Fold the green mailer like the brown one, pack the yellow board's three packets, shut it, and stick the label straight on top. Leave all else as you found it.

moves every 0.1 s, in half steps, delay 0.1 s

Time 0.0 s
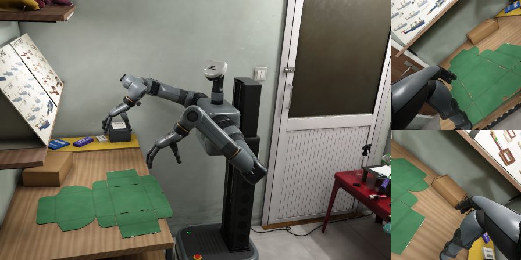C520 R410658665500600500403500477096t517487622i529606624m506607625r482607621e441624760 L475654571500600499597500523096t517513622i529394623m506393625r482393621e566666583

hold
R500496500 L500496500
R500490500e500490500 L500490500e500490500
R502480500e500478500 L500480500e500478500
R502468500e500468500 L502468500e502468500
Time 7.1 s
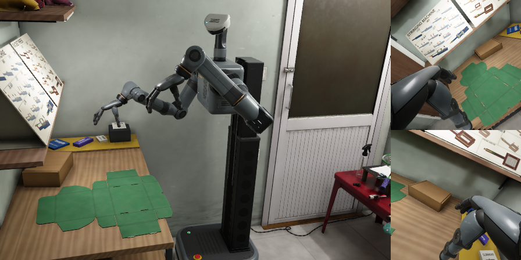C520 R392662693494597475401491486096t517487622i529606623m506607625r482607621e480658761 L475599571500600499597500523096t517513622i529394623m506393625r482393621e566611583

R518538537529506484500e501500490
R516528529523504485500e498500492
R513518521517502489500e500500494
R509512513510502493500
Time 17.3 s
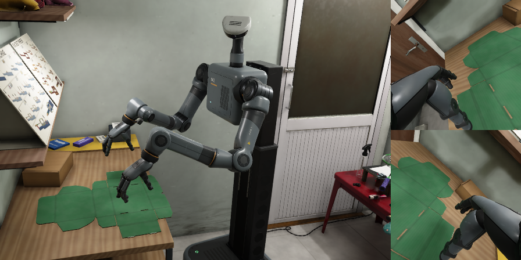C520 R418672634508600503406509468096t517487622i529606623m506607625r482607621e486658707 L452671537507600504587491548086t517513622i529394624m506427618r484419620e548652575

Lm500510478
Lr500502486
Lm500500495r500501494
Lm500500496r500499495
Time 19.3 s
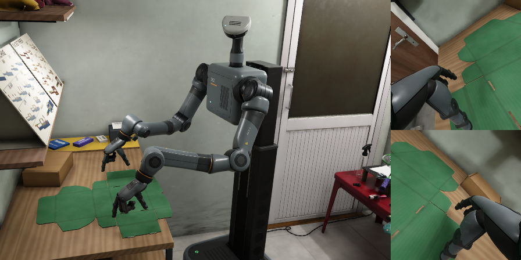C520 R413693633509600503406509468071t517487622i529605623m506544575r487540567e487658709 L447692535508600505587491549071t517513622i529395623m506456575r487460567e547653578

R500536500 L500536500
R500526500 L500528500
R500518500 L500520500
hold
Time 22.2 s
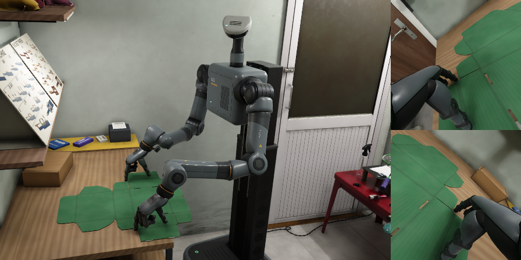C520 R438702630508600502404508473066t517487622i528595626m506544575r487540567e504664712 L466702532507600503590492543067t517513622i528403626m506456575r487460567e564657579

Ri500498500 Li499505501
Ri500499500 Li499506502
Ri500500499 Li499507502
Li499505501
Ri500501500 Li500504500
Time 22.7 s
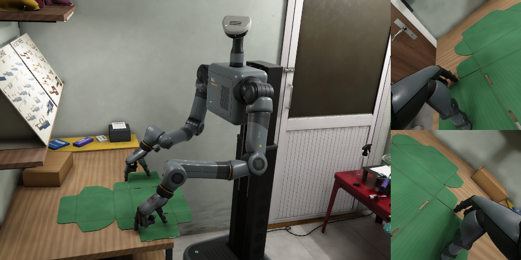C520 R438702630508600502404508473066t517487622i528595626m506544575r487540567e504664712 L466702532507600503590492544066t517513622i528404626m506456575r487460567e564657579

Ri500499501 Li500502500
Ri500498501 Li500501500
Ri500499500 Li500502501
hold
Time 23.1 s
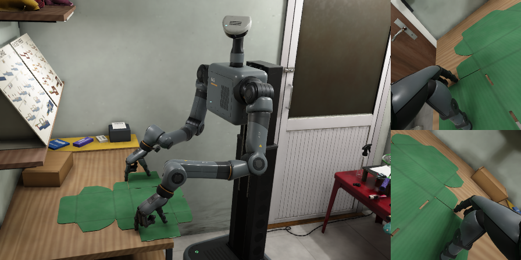C520 R438702630508600502404508473066t517487622i528596626m506544575r487540567e505664712 L466702532507600503590492544066t517513622i528405626m506456575r487460567e564657579

Ri500500499 Li500501500
hold
Li500499499
Ri500499501
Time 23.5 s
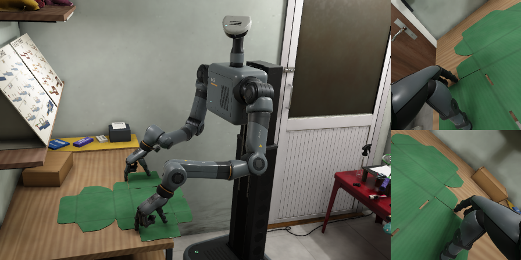C520 R438702630508600502404508473066t517487622i528596625m506544575r487540567e504664712 L466702532507600503590492544066t517513622i528405626m506456575r487460567e564657579

Ri500498501
Li500502501
Ri500497501
hold
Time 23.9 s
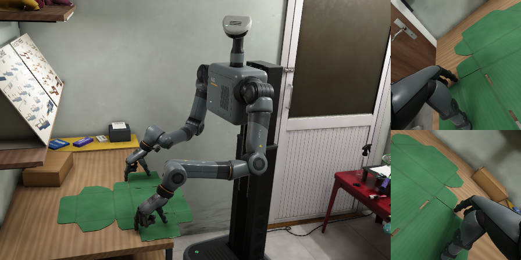C520 R438702630508600502404508473066t517487622i528596626m506544575r487540567e504664712 L466702532507600503590492544066t517513622i528404626m506456575r487460567e564657579

Li500501500
Ri500498500 Li500500499
R496502502i500499500 L500500504500502498500i500499499
R490496501e484498503 L497482516500510498500i500499500
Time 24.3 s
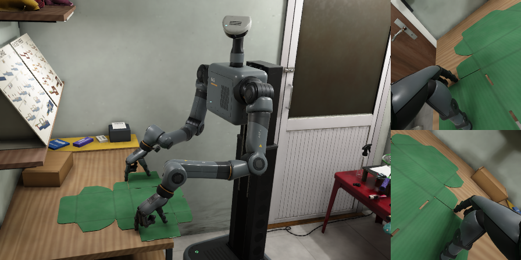C520 R438702630508600502404508473066t517487622i528595626m506544575r487540567e504664712 L466702532507600503590492543066t517513622i528404626m506456575r487460567e564657579

R484490501502500498500i500501500e472494504 L494468534500518500500
R482486501i500504499e470492502 L495476554500526504500i500496500
R484488501500500496500t500503501i500499499e470492502 L500492566502530504500i501493498
R484494499500500494500t500509502i500494499e470490500 L504498570502532504500i501493498
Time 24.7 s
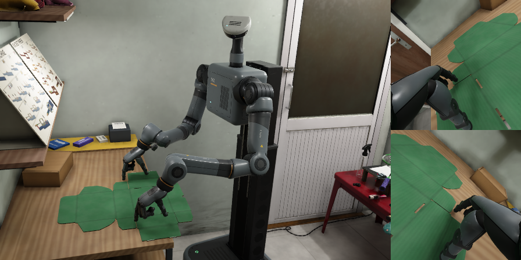C520 R435700630509600503404509473067t517487622i528597626m506544575r487540567e500664712 L465698540506600502595493529068t517513622i528401626m506456575r487460567e567657579

R482498495502500494500t500511502i499490496e470490496 L502500570500534504500
R482502497502500494500t500511501i499490491e470490496 L500500570500534506500
R484502497502500492500t500510498i499489485e472490494 L502500570502534504500
R484500497502500492500t500510492i500491487e477490491 L502500570502532504500i500496499
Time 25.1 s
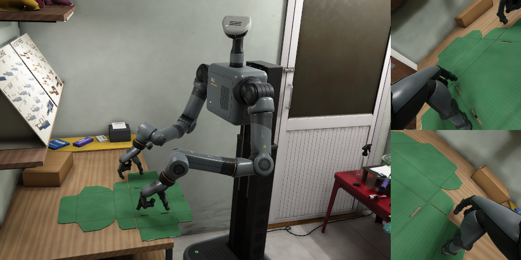C520 R432700629514599504405514473048t517499624i527584620m506544575r487540567e494662712 L465698555503600501600497505069t517513622i529398625m506456575r487460567e572658581

R482502497502500492500t500511487i500497493 L502502568500532504500
R482502497502500492500t500511487i500500499 L502502566500532506500
R484502495502500494500t500508500i500495498m500500499r500500499 L501506554502526504500
R484502495500500494500t500499500i500499499m500500499r500499500 L502516538502518502500
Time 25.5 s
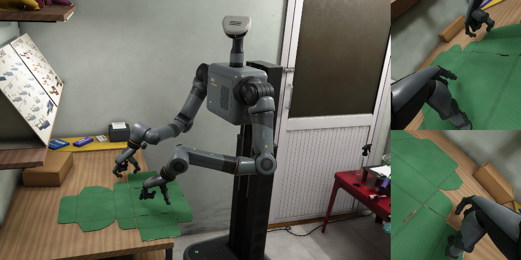C520 R428700628520598506406521473031t517513611i527578610m506544575r487540567e489660709 L465698570500600500598500481071t517513622i529395624m506456575r487460567e575658581

R484502497500502492500t500500499i500499500r500499500 L501522522502510502500
R484500497502502492500t501508494i500495498m500500498r500500498 L502522508500504504500
R484502495502500492500t500500496i500501500m500500501r500501500 L504518502498500508500
R482502495502500494500t500500499i500499500m500500501e477488491 L504510500497500514500
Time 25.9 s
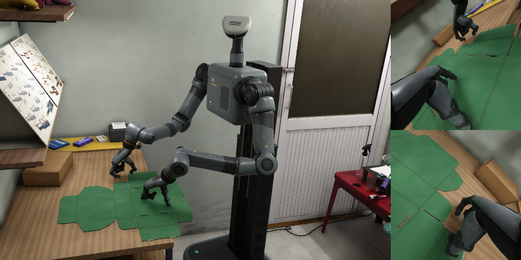C520 R425700628525596507407526475025t518517610i526574608m506544574r487540566e486658706 L465702574498600500597502474071t517513622i529395624m506456575r487460567e576659582

R484502497502500494500t499497498i500504501e472484494 L506504502495500520500
R484502497502500492500e472484496 L508502500495498522500
R484502495500500492500t500500498e476484493 L508504500495498520500
R488502493502500494500 L506506498497500516500
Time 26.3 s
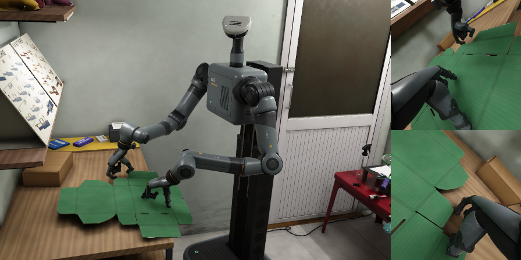C520 R422701627531595509409532475028t517515608i527577609m506544575r487541567e481655704 L466702574484599496596514474072t516513622i529394624m506456575r487460567e582659586

R495502488502500494500 L504506498497500512500
R511504479
R522498473e494496494 Lt501499500
R527490476e488494503
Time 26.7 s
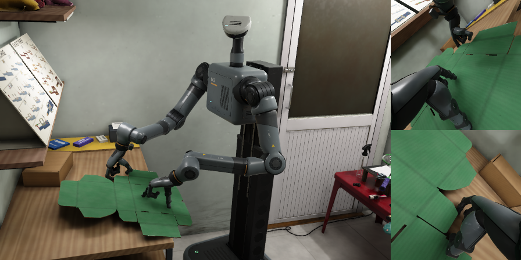C520 R423701624534594510410535475028t517515608i527577609m506544575r487541567e478653701 L466702574478597494594520474072t516513622i529394624m506456575r487460567e586659588

R523478481 Li500501500
R517466487
R513462489 L500508498502500498500t502498501
R509468484498500504500 L498510498504500492500
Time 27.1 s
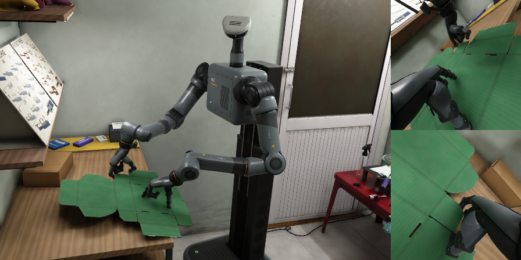C520 R427696620533594510410535475029t517515608i527578609m506544575r487541567e477652701 L467702574478597494594520474072t517514621i529394623m506456575r487460567e586660588

R507478478498500506500 L496510498505500486500
R506492474500498508500i500499500 L494512500505500482500t501497501
R502500468498498508500 L494512500505500480500t501497501
R502504464498500508500i500498500e487488489 L494512500505500480500t501496501i500502500
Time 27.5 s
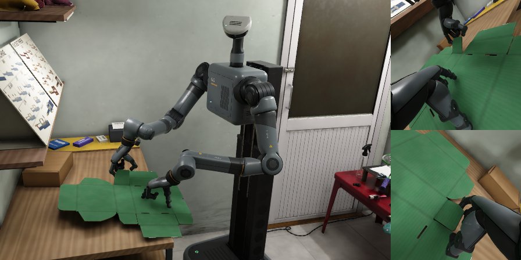C520 R428692616529595509408530475029t517515608i527578609m506544575r487541567e477652699 L466703574488599498596511474073t517515621i529395623m506456575r487460567e582659586

R504508458498500508500e477480491 L496512498505500482500
R507510454498500508500e477478485 L498512500505500488500t501495501i500503501
R509510450498500508500e481480477 L498510500502500492500i500506502
R513514449498500506500e484478473 Lt500495501i499508503
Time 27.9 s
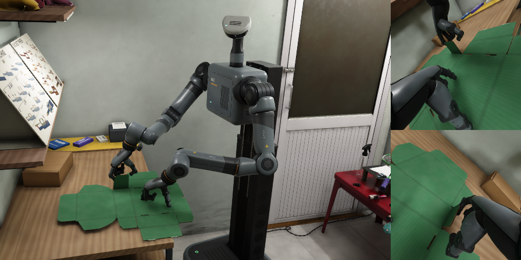C520 R429694607523597507406524475028t517515608i527576609m506544575r487541567e473648696 L466703574499600501597502475072t517514621i529395623m506456575r487460567e576659583

R513522451e490480467 Lt500495501i499508503
R511532457e500486464 Lt500495501i499508502
R508534464i500501500 Li499508502
R503520480
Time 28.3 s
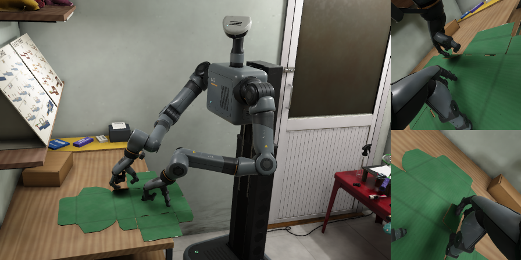C520 R432699597522597507406523475028t517515608i527576609m506544575r487541567e471644688 L465703574500600501597501475068t517512622i529399625m506456575r487460567e575659582

R500506494500500502500
R498502500 Li499507502
Ri500501500 Li499507501
Lt500496501
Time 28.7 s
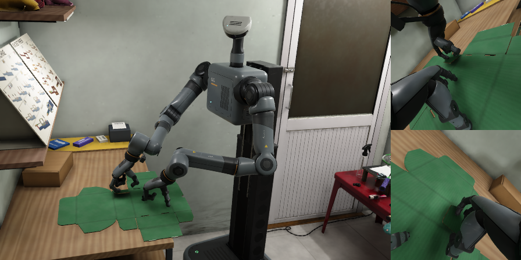C520 R432701595521598507406521475028t517515608i527576609m506544575r487541567e472643686 L465703574499600501597501475067t517512622i528400625m506456575r487460567e575659582

hold
Ri500501500
hold
Li499507502
Li499508502
Lt500497500
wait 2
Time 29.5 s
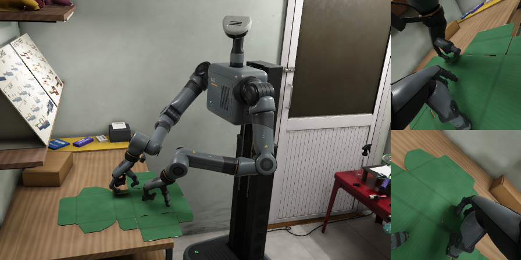C520 R432701595521598507406522474029t517515608i527577609m506544575r487541567e472644686 L465703574499600501597501475066t517511622i528402626m506456575r487460567e575659582

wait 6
Li499506501
hold
R498496500i500500501
R498462506 Lt499497501
R499428512498498500500e477490525 L502510500
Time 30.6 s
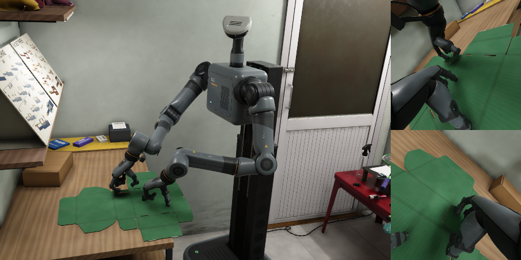C520 R432699596521598507406522474029t517515608i527577609m506544575r487541567e472644686 L465703574499600501597501475066t517511621i528402626m506456575r487460567e575659582

R517426515498496504500e478494535 L500494500500504500500
R539448516495492510500 L498478500500512500500
R569476516493488518500i500500499 L492478500500522500500t500499501
R591496515491486521500 L488490501500532500500t500503500i501491498
